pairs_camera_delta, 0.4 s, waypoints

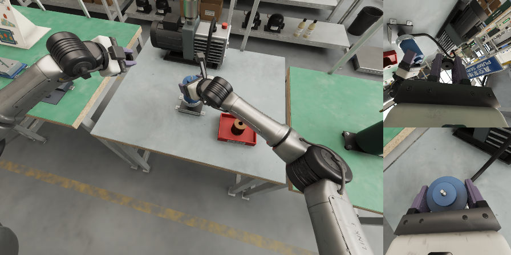R -3 -170 639, -47 -37 80, 83 -49 26, 70. L -204 -222 526, 41 -32 85, -25 -94 -23, 24. Camera 621, 0 -47 -88

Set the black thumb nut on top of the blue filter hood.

R: position x=+0 y=+0 z=+0 rotation rx=-0.1 ry=+0.0 rz=+0.0 grip=+24 | L: position x=+0 y=+0 z=+0 grip=-24
